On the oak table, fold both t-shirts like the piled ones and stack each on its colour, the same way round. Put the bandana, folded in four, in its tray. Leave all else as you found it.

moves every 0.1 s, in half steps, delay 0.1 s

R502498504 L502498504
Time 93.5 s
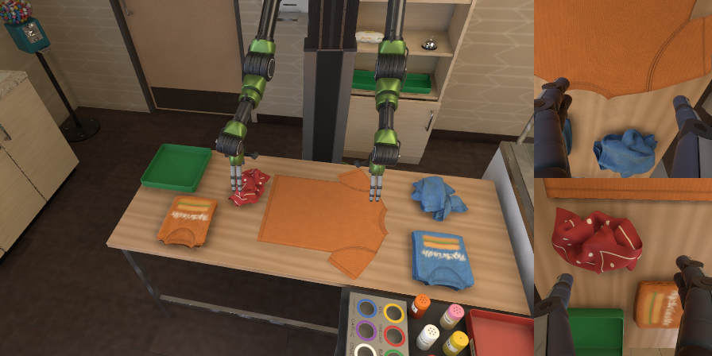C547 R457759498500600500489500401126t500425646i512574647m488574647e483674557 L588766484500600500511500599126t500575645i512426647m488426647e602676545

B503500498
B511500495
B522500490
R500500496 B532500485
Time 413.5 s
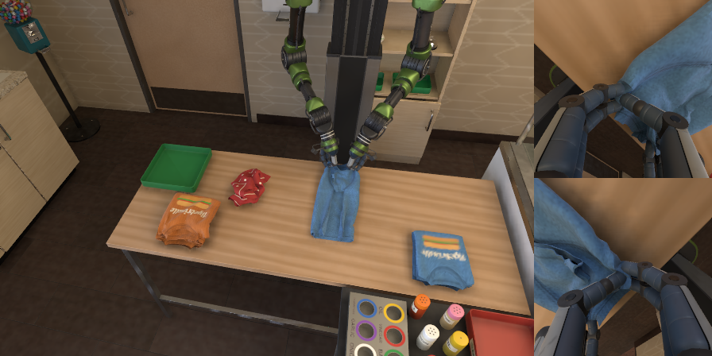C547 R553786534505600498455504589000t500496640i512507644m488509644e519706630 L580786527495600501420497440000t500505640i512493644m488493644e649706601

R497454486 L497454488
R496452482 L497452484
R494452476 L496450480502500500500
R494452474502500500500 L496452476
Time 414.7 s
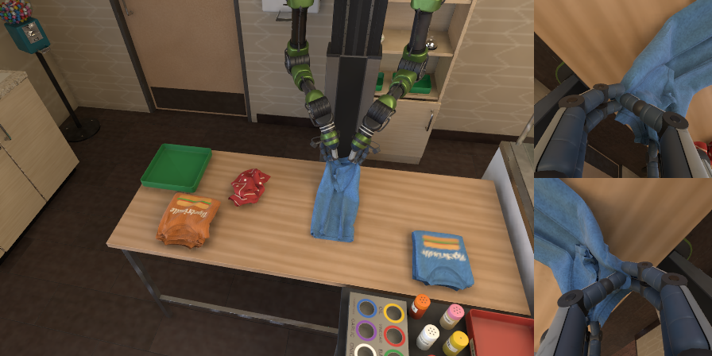C547 R550766523506600502455501589000t500496640i512506644m488509644e523708622 L578766517496600504420499440000t500505640i512493644m488493644e643708596

R491470463504500500500 L490470461504500500500
R490472461504500500500 L490472461
R490474459504500500500 L490472459504500498500
R490476461504500500500 L490476461504500498500
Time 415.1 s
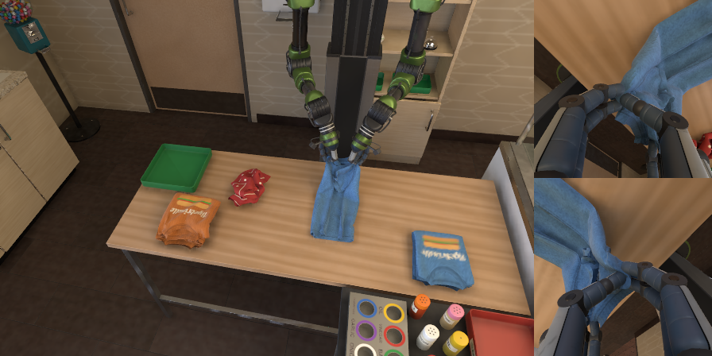C547 R548761516506600504455499589000t500496640i512506644m488509644e525709614 L576761510496600506420500440000t500505640i512493644m488493644e638709589

R492482473 L491482471
L495490484502500500500
hold
hold
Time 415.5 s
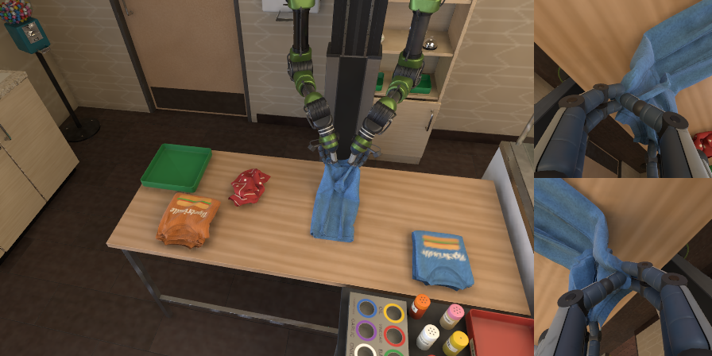C547 R547759511506600506455498589000t500496640i512506644m488509644e526709610 L575759505497600508420502440000t500505640i512493644m488493644e636709585

R502498502
hold
hold
hold
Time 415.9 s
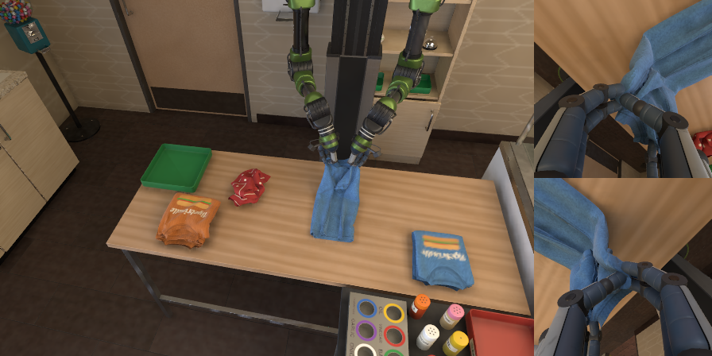C547 R547759511506600506455498589000t500496640i512506644m488509644e526709609 L575759505497600508420502440000t500505640i512493644m488493644e635709585

L502498500
hold
hold
hold
hold
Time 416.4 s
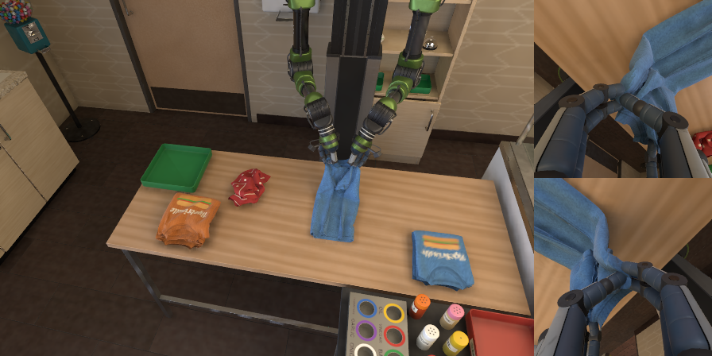C547 R547759511506600506455498589000t500496640i512506644m488509644e526709609 L575759505497600508420502440000t500505640i512493644m488493644e635709585

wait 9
B503500500
B511500500
B524500500
B536499500
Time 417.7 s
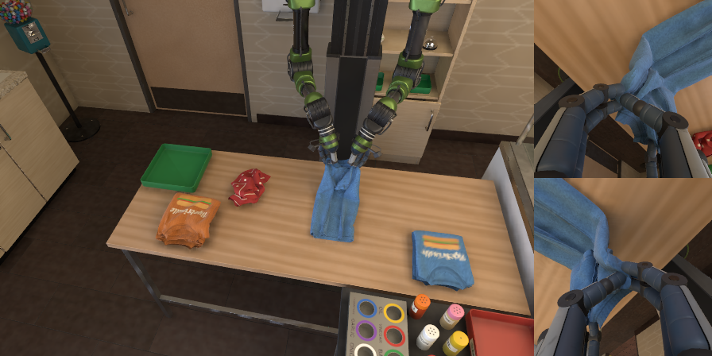C547 R547758510506600505455498589000t500496640i512506644m488509644e525709608 L575758504497600508420502440000t500505640i512493644m488493644e635709583

R497504490 B545499499
R497504488502500498500 B550499499
R498502496 L500502496 B551499499
B547499500
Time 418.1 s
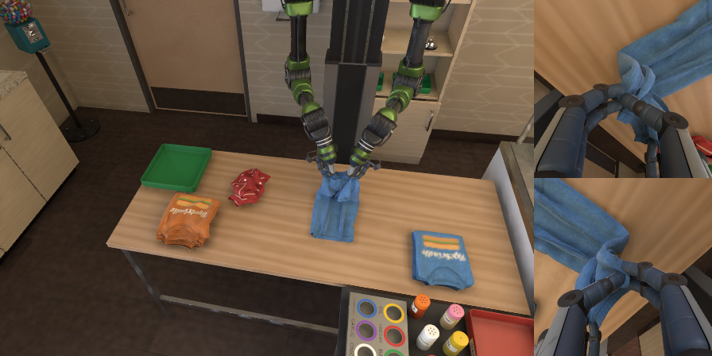C547 R543759492506600506455498589000t500496640i512507644m488509644e521709590 L570759486497600508420502440000t500505640i512493644m488493644e631709566

B539500500
B528500500
B515500500
hold
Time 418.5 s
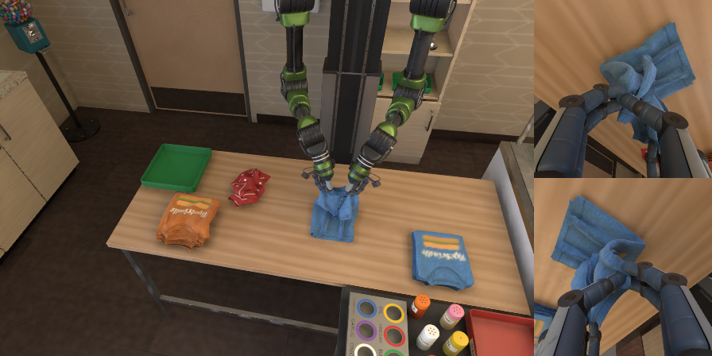C547 R538759474507600506455498589000t500496640i512507644m488509644e517709573 L566759468497600508420502440000t500505640i512493644m488493644e627709549

hold
L500498504
hold
hold
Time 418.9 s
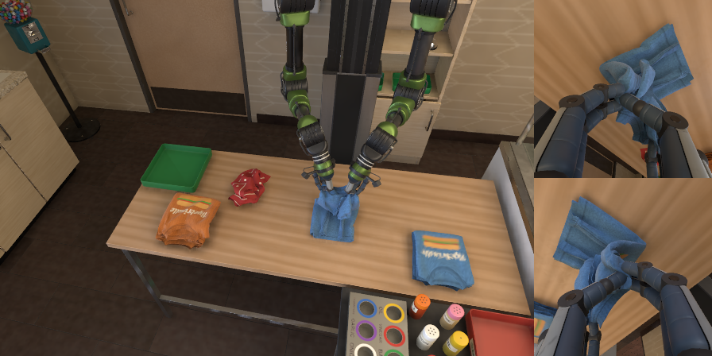C547 R539758476507600506455498589000t500496640i512507644m488509644e517709573 L566758469497600508420502440000t500505640i512493644m488493644e627709548

hold
hold
hold
hold
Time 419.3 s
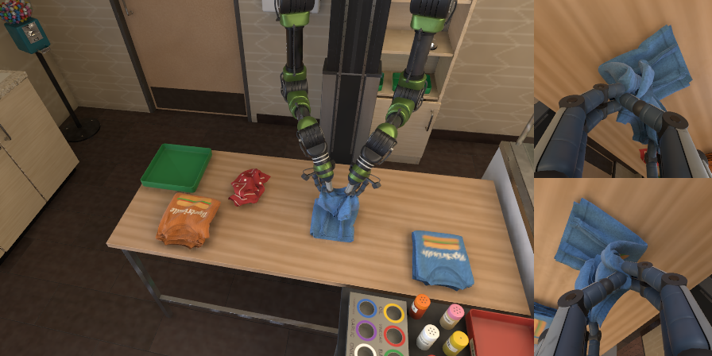C547 R538759474507600506455498589000t500496640i512507644m488509644e517709573 L566759468497600508420502440000t500505640i512493644m488493644e627709548

hold
hold
hold
hold
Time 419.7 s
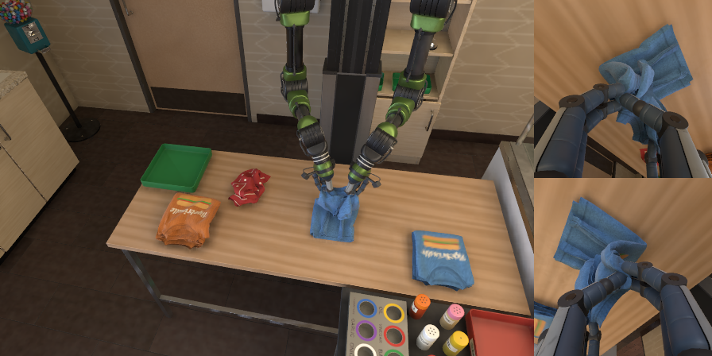C547 R538759475507600506455498589000t500496640i512507644m488509644e517709573 L566759468497600508420502440000t500505640i512493644m488493644e627709548

hold
hold
hold
hold
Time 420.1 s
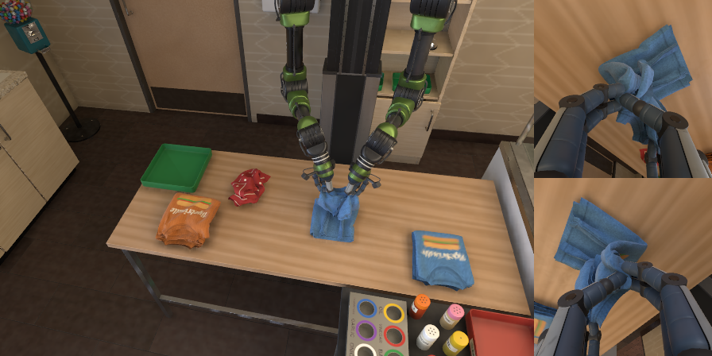C547 R538759474507600506455498589000t500496640i512507644m488509644e517709573 L566759468497600508420502440000t500505640i512493644m488493644e627709548

hold
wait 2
R497502494504500500500 L497502494504500500500
R497506484508500499500 L495506484508500499500
R494510476510500497500 L494510474510500497500
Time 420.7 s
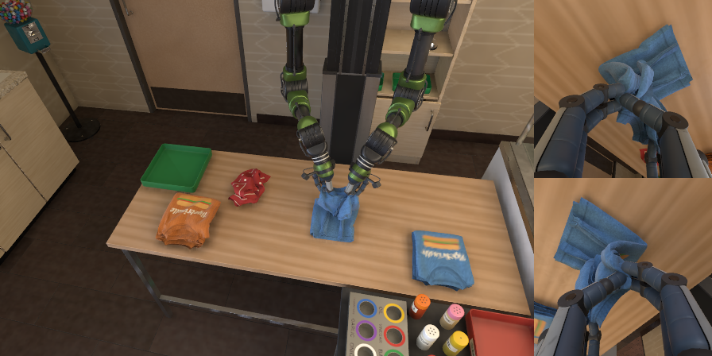C547 R538759474507600506455498589000t500496640i512507644m488509644e517709572 L566759468497600508420502440000t500505640i512493644m488493644e626709548

R491512471512500497500 L493512470512500497500
R491512471512500497500 L491512471512500497500
R491510471512498497500 L492512473512500497500
R494510472512498497500 L494512474512500497500
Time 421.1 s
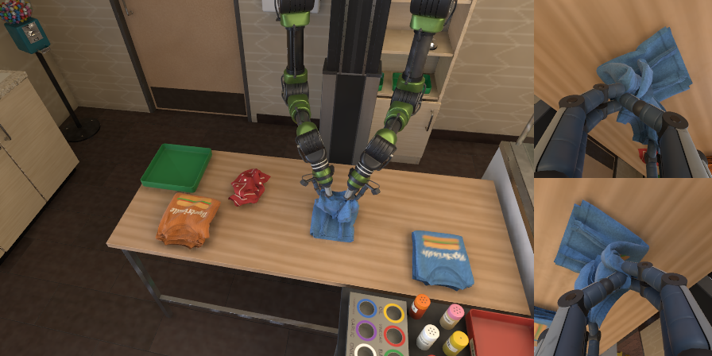C547 R537761470508599512455493589000t500496640i512507644m488509644e518709565 L565761464498599514420507440000t500505640i512493644m488493644e623709541

R494510472512500497500 L494510472512500497500
R494510472512500497500 L494510472512500499500
R494512472512500497500 L491510471512500499500
R491512471512500497500 L491512471512500497500
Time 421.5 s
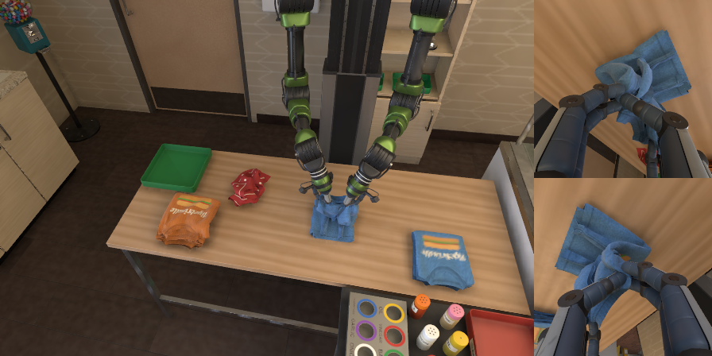C547 R536763465510597520454487588000t500496640i512507644m488509644e518708555 L564763459500598522420513441000t500504640i512493644m488493644e618708532

R492510473510500499500 L492510473512500497500
R494506480508500499500 L496508482
hold
R500500498 L500500498
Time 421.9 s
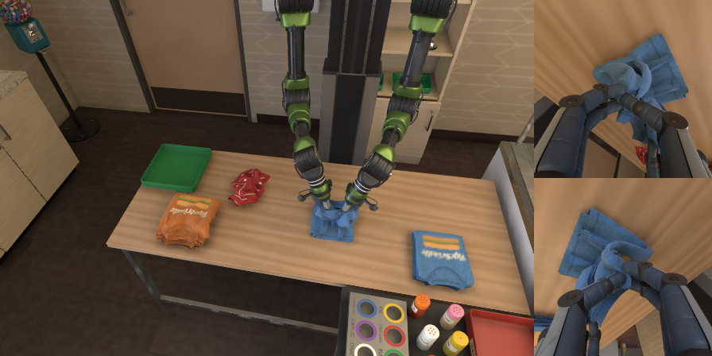C547 R535765461511596525454483587000t500496640i512507644m488509644e518707549 L562765455501596527420517442000t500504640i512493644m488493644e615707527

hold
hold
hold
hold
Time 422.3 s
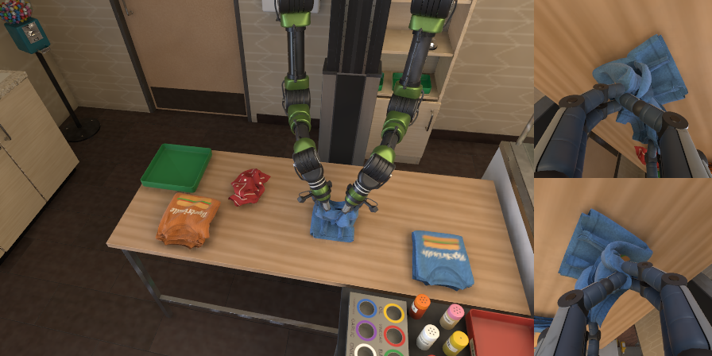C547 R535765461511596526454482587000t500496640i512507644m488509644e518707548 L562765454501596528420518442000t500504640i512493644m488493644e615707526

R500510500e500510498 L500510502e500510496
R500526502e500526498 L500526502e500526496
R500542502e500542498 L500542502e500542496
R500550502e500552498 L500550502e500552496
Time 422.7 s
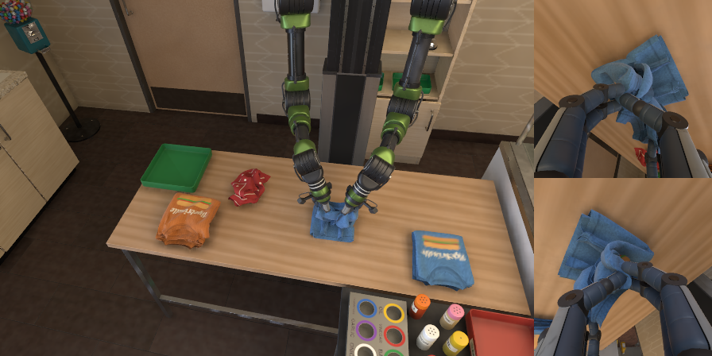C547 R535767461511596526454482587000t500496640i512507644m488509644e518708548 L562767454501596528420518442000t500504640i512493644m488493644e615708526

R500546502e500550498 L500546502e500550496
R500530502e500534498 L500532502e500534498
hold
hold
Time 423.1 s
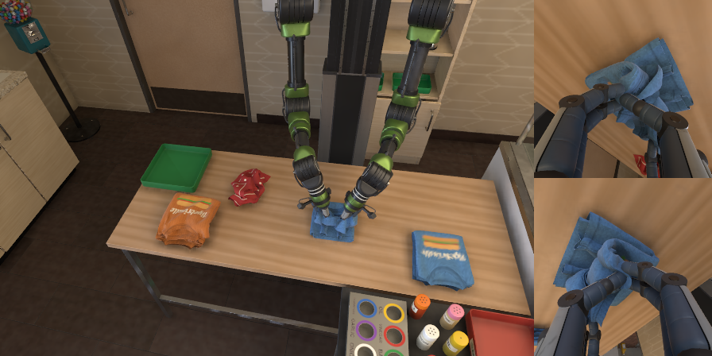C547 R535774461511596526454482587000t500496640i512507644m488509644e518716548 L562774454501596528420518442000t500504640i512493644m488493644e615716526

hold
hold
hold
R500506496506500499500 L500504496506500499500
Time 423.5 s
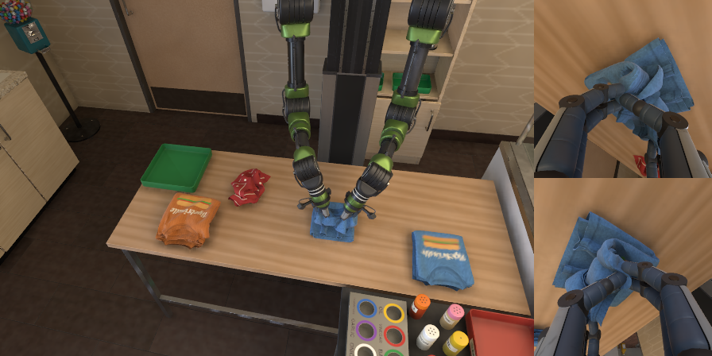C547 R535774461511596526454482587000t500496640i512507644m488509644e518716548 L562774454501596528420518442000t500504640i512493644m488493644e615716526

R497512490512500497500 L499510490512500497500
R497516484516498497500 L497514484518500496500
R494518482516498497500 L494516482518502496500
R495518484516498497500 L495518484518502496500
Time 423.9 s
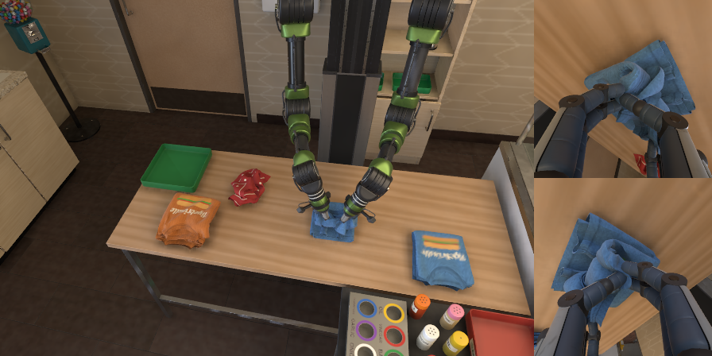C547 R534776459513594533453477585000t500496640i512507644m488509644e518715542 L562776452503594535421523444000t500504640i512493644m488493644e613714520

R495518486516500497500 L497518486516502497500
R497516486516500497500 L497516488516500497500m500518491
R497516488516500497500 L497516488516500497500
R497518488514500497500 L497516488514500497500
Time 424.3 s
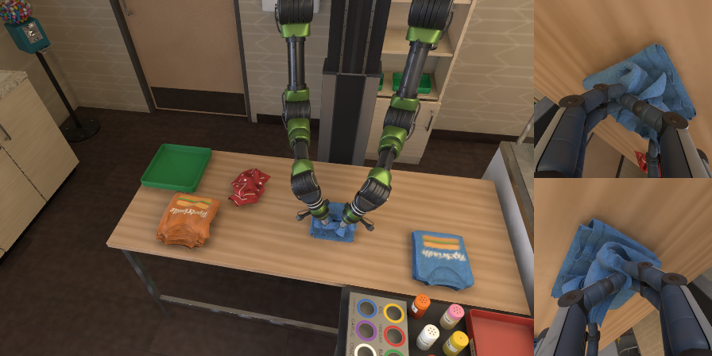C547 R533779457514591540452471583000t500496640i512507644m488509644e517713536 L561779451505590542421529447000t500504640i512493644m488493644e610712515

R497518488514500497500 L497516488514500497500
R497518488512500497500 L499518488512500497500
R497516490512500497500 L499518490512500497500
R497516490512500497500 L497518492512500497500
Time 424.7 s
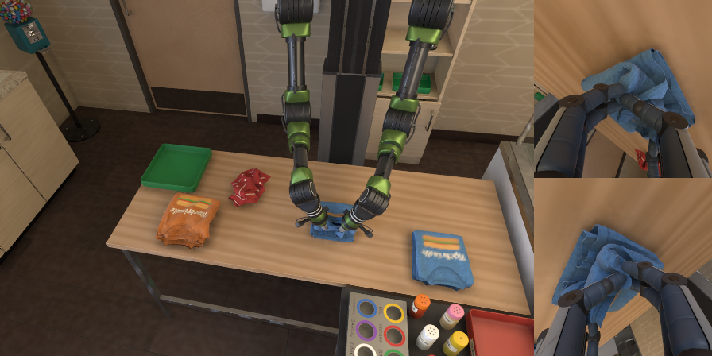C547 R533783455516587548451465580000t500496640i512507644m488509644e517709527 L561782448507586550421535449000t500504640i512493644m488493644e607708506

R497516492512500497500 L497516492512500497500
R497516492510500497500 L497514492510500497500
R497514494510500497500 L497514492510500499500
R497512494508500499500 L497512492508500499500
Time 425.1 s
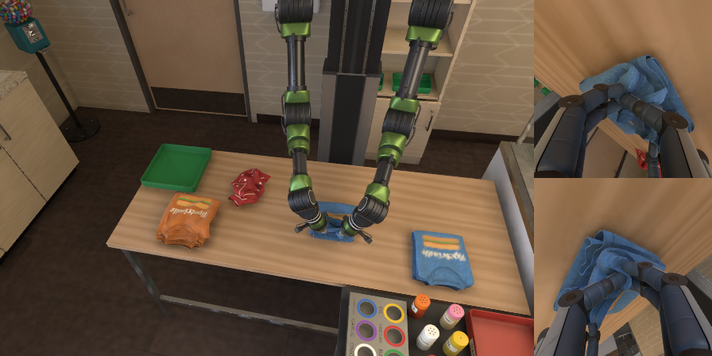C547 R533785453517583553451461578000t500496640i512507644m488509644e516705520 L560785447508583555422540452000t500504640i512493644m488493644e604704499

R497512494508500499500 L497512494508500499500
hold
hold
hold
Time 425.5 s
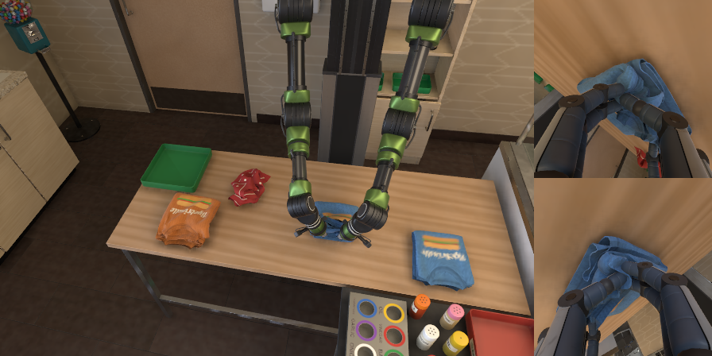C547 R532787452518581556450458576000t500496640i512507644m488509644e516702515 L560787446508581558422542453000t500504640i512493644m488493644e602701495

hold
hold
hold
hold
hold
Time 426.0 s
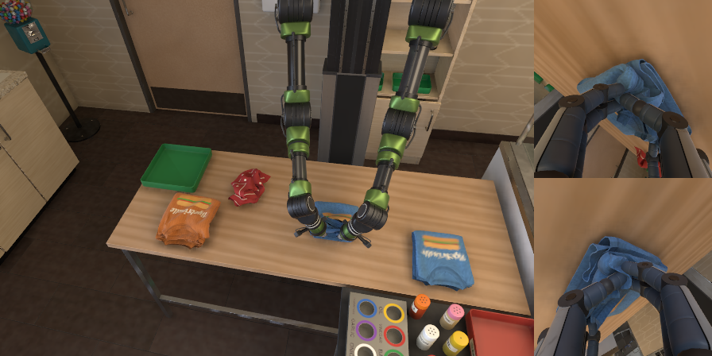C547 R532787452518581556450458576000t500496640i512507644m488509644e516701515 L560787446508581558422542453000t500504640i512493644m488493644e602701495

R500498504
L502498504
hold
hold
hold
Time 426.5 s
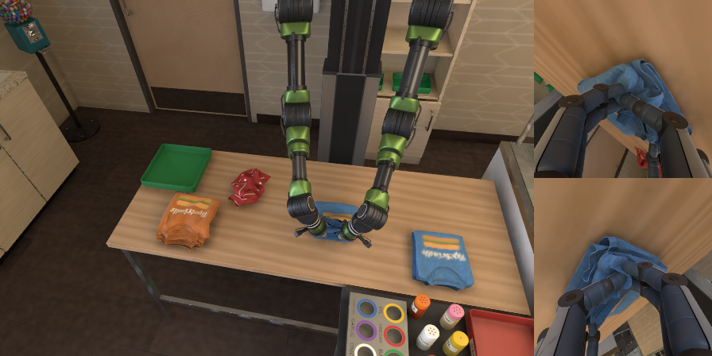C547 R532787452518581556450458576000t500496640i512507644m488509644e516702515 L560787446508581558422542453000t500504640i512493644m488493644e602701495

R500496502t500517490i500484492m500482491 L500498502t500482490i500516492m500517491
R500496502498500500500t500516491i500485493m500483492 L500496502496500500500t500484491i500515493m500516492
R500496502494500501500t500510496i500490496m500488495 L500496500494500501500t500490495i500510495m500511495
R500496500492500501500t500498502i500501500m500498499 L500496500492500501500t500502502i500499500m500501500
R500498500490500503500t500489505i500508502m500505502 L500496500490500503500t500511505i500493502m500493502
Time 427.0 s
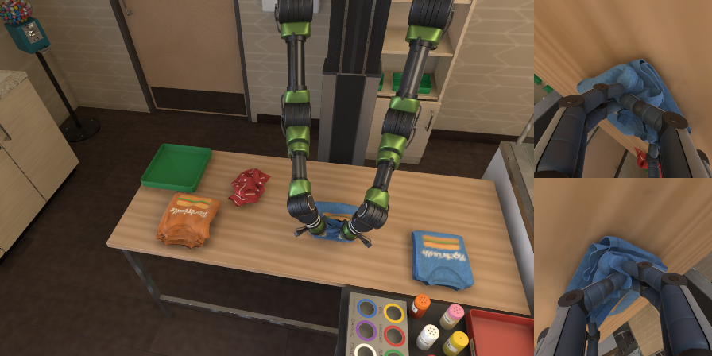C547 R532786452518582554450460577000t500496641i512507644m488509645e516703517 L560786446508582556422540452000t500505641i512492644m488492645e603702497

R500496498488500503500t500486505i500510502m500508502 L500498498488500503500t500514505i500491502m500491502
R500498496486500503500t500486504i500510502m500508502 L500498496486500503500t500513504i500492502m500490502
R498498496486500503500t500489503i500505502 L499498494486500503500t500506501i500495501m500494501
R497498492484500503500t500492501i500502500m500502500 L497498494484500503500t500503500m500498500
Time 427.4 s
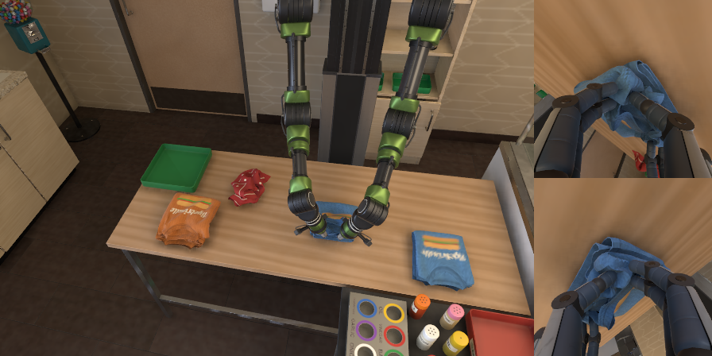C547 R532786451516586549451464579018t500482646i512517646m488516647e516705520 L560786445507585552421536450017t500518646i512484646m488484647e604704499

R497498490482500504500t500494501i500501500m500501500 L497498490482500504500t500502500i500498500m500499500
R497498486478500504500t500497500 L497498488478500504500t500501500
R497498484476502506500t500501499m500501500 L496496482476500506500i500498500m500499500
R494498480474502506500t500504499 L496496480474498506500i500499500
